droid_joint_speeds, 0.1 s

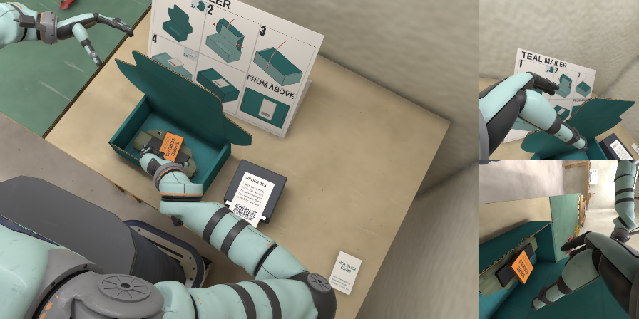R joints 28 52 -73 124 15 -39 5, 325 -72 146, 61 7 -79, -4 100 7, 60, tips 13 -10 103, 13 88 104, 5 37 63. L joints 23 45 -32 99 109 -38 39, 463 101 278, -17 -93 -32, -99 15 8, 81, tips 13 10 103, 18 -89 104, 3 -89 105. Torso joints 408. Camera 105 -354 1050, 30 13 -95, 42 -91 1

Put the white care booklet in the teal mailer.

[0.21, 0.19, -0.15, 0.08, 0.26, -0.08, -0.08, 0.28, 0.000, 0.024, 0.000, -0.009, -0.056, -0.010, 0.000, 0.000, 0.000, 0.00, 0.00, 0.00, 0.00, 0.00, 0.00, 0.00, 0.00, 0.000, 0.000, 0.000, 0.000, 0.000, 0.000, 0.000, 0.000, 0.000, 0.000]
